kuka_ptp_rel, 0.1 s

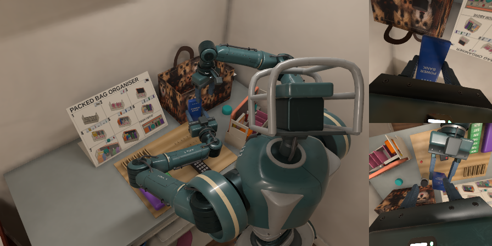R joints 100 24 -82 84 98 -104 54, 493 -94 328, 0 -1 -100, -13 99 -1, 61. L joints 67 15 -100 109 -27 -81 98, 510 -61 241, 96 -28 0, 28 96 -1, 57. Torso joints 433. Base. Camera -213 490 1102, 58 -40 -72, -56 -83 1

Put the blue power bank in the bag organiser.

R: PTP_REL {A1 1.09, A2 -2.39, A3 -0.88, A4 -3.51, A5 0.76, A6 0.06, A7 4.90}
L: PTP_REL {A1 0.03, A2 -0.04, A3 0.04, A4 0.05, A5 0.05, A6 -0.06, A7 -0.08}
L: GRIP(47.6)
